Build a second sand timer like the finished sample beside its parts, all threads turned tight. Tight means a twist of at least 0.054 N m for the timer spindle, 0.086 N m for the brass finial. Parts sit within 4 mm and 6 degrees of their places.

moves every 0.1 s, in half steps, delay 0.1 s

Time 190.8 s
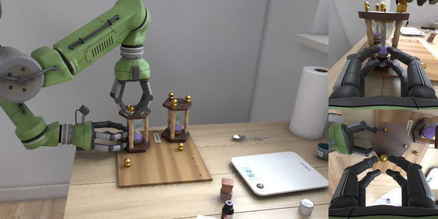C524 R477583443500600500595500532024t518480647i518520647m482515646r482484646e423544395 L469610452595516527527499404013t518515646i518485646m482485647r482514647e360563481

R504502500500482500500m500503500
R508500502500458500500 L494518506
R510500506500428500500r500499500
R512500510500402500500 Lm500498501r500501500
R510500514500390500500
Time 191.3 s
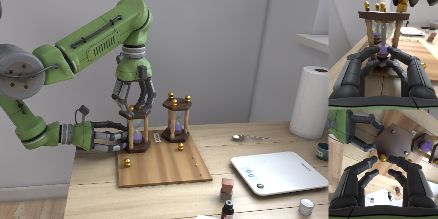C524 R479583444500600500575500566024t518480647i518520647m482519647r482481647e423543395 L469610452595516527527499404013t518515646i518485646m482485647r482515647e359563481

R509500516500386500500
R507502516500386500500 Lm500499501
R503500518500386500500
R499498518502388500500 L496518506
R497500516500388500500e498476504 Le498502500
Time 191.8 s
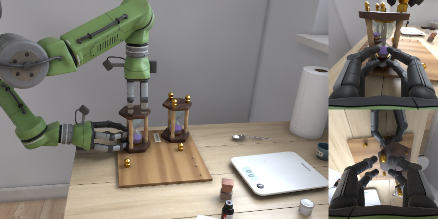C524 R480583449500600500469500595024t518480647i518520647m482519647r482481647e425537398 L469610452595516527527499404013t518515646i518485646m482485647r482515647e359563481

R492502512500386500500
R488500512500386500500
R486500510500386500500
R486500506500386500500
R484502501500386500500
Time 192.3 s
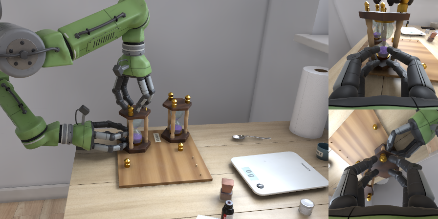C524 R477583451500600500404500529024t518480647i518520647m482519647r482481647e424533398 L469610452595516527527499404013t518515646i518485646m482485647r482515647e359563481

R484500499500388500500 Lm500498501
R484500495500388500500
R486500492500386500500
R490502488500386502500e488478488 Le496500500
R492500486500386502500 Lm500497501
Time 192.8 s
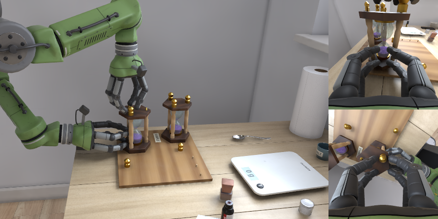C524 R473583450500600500427500431024t518480647i518520647m482519647r482481647e420530396 L469610452595516527527499404013t518515646i518485646m482485647r482515647e359563481

R493500484500388500500
R495502484500386500500e490496488
R501502484500386500500e496504490
R505500484500388500500t500502500i500498500m500498500r500502500e498506492
R506500486500406500500t500505500i500494500m500495500r500506500e498502494 Lr500499500
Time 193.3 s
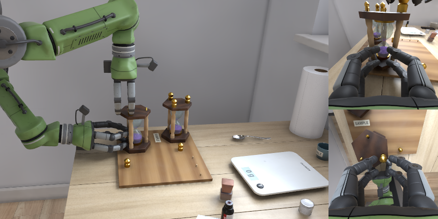C524 R472583446500600500524500403024t518480647i518520647m482519647r482481647e417527393 L469610452595516527527499404013t518515646i518485646m482485647r482515647e359564481

R506500490500430500500t500505500e500500496
R506500496500460500500t500505500i500494500m500495500r500506500e502500498
Ri500494500m500495500r500506500
R502502500500498500500t500500499i500499500m500495500r500506500
Ri500499499m500495500r500506500
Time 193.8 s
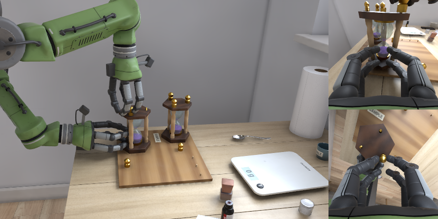C524 R473583444500600500563500423014t518485647i518515648m482513647r482489647e417527392 L469610452595516527527499404013t518515646i518485646m482485647r482515647e359564481

Rm500495500r500506500
R500500500m500495500
Ri500497499m500499499r500502499
Rt500505499i500491497m500493497r500508496 Lr500501500
Rt500509497i500485494m500487494r500514493
R500500502500518500500t500511495i500482492m500484492r500516491
